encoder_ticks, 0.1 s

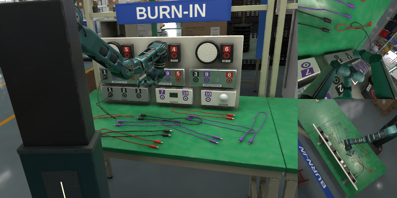R joints 37 41 65 5 -106 -103, 535 -200 187, 27 65 -71, 27 65 71, 38, tips 0 30 107, 22 13 152, -22 13 152. Torso joints 766. Base. Camera -819 -360 676, 92 9 -39, 7 -100 -7
2464,2511,2784,2106,839,881,38,0,30,107,22,13,152,-22,13,152,766,0,0,2048

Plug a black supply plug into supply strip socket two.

2464,2513,2786,2106,834,882,38,0,30,107,22,13,152,-22,13,152,742,0,0,2048
